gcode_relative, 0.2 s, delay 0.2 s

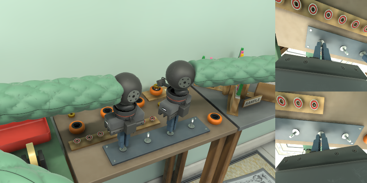R 596 156 41, 0 0 -100, 65 -76 -1, 6. L 528 322 40, 0 0 -100, 42 -91 0, 6. Camera -78 365 667, 81 -10 -57, -9 -99 6

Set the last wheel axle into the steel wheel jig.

T1 G91 G1 X0.1 Y-0.1 Z0.0 A0.0 B0.2 C0.0 S31.2
T2 G91 G1 X0.1 Y-0.1 Z0.0 A0.0 B0.2 C0.0 S31.1
